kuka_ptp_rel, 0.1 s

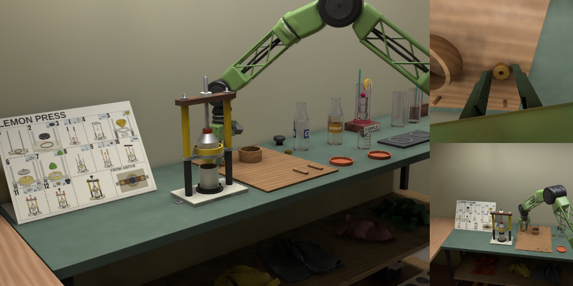R joints 6 47 84 0 50 -164, 968 -100 21, 0 0 -100, 38 92 0, 41. Torso joints 560. Base. Camera 626 1560 536, 21 -94 -25, -98 -21 -3

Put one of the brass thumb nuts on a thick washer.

PTP_REL {A1 0.00, A2 0.21, A3 0.03, A4 0.00, A5 -0.21, A6 0.00}
